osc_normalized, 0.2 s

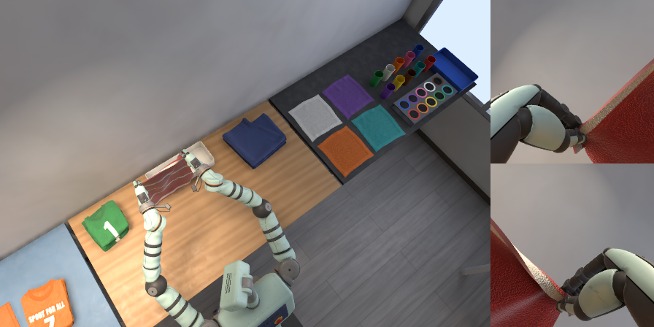R 812 -102 1242, 82 10 -57, 56 6 82, 2, tips 11 29 105, 18 42 105, 4 45 108. L 807 124 1244, 82 -7 -56, -56 4 -83, 0, tips 12 -34 104, 18 -40 105, 4 -41 105. Base. Camera 171 120 2662, 29 -28 -92, -60 -80 5

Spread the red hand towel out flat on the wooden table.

[-0.023, 0.001, -0.057, 0.001, 0.012, -0.003, 1.00, 0.000, 0.000, 0.000, 0.000, 0.000, 0.000, 0.000, 0.000, 0.000, -0.022, 0.003, -0.056, 0.004, 0.013, 0.002, 1.00, 0.000, 0.000, 0.000, 0.000, 0.000, 0.000, 0.000, 0.000, 0.000, 0.000, 0.000, 0.000]
